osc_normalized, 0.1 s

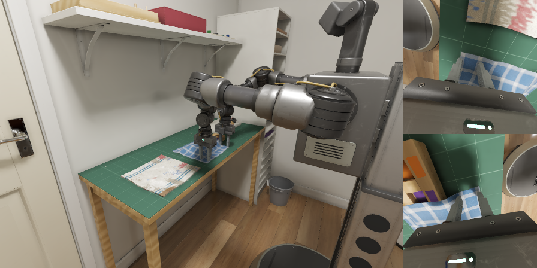R 575 -154 802, -1 0 -100, -100 -6 1, 35. L 563 62 802, 0 0 -100, 100 5 0, 35. Base. Camera 31 802 1263, 56 -75 -34, -80 -60 0

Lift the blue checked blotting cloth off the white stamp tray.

[0.001, -0.001, -0.023, 0.000, 0.000, 0.000, 0.36, 0.000, 0.000, -0.022, 0.000, 0.000, 0.000, 0.36, 0.000, 0.000, 0.000]
